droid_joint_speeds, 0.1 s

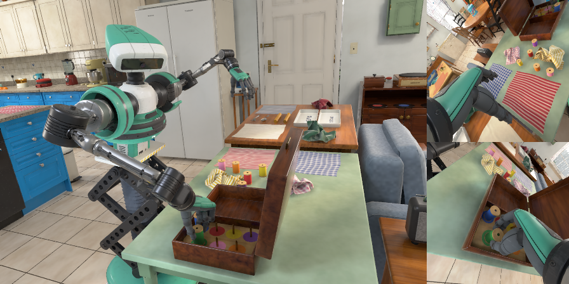R joints -53 111 36 76 148 -66 -98, 482 -416 72, 0 0 -100, 17 99 0, 24, tips 15 26 125, 24 65 126, 6 66 125, -10 43 56, -22 42 51. L joints 98 98 -63 121 110 -75 -9, 399 336 304, 0 0 -100, -82 57 0, 96, tips 15 12 123, 21 -106 124, 4 -106 125, -13 -107 122, -28 -104 102. Torso joints 218. Base. Camera 815 -1042 564, -37 87 -32, 93 36 -9

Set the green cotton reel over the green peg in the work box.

[0.00, 0.00, 0.00, 0.00, 0.00, 0.00, 0.00, 0.90, -0.013, -0.101, 0.030, 0.005, 0.052, 0.012, 0.001, 0.039, 0.019, 0.000, 0.000, 0.000, 0.000, 0.000, 0.000, 0.00, 0.00, 0.00, 0.00, 0.00, 0.00, 0.00, 0.00, 0.000, 0.000, 0.000, 0.000, 0.000, 0.000, 0.000, 0.000, 0.000, 0.000, 0.000, 0.000, 0.000, 0.000, 0.000, 0.000, 0.000, 0.000, 0.00]
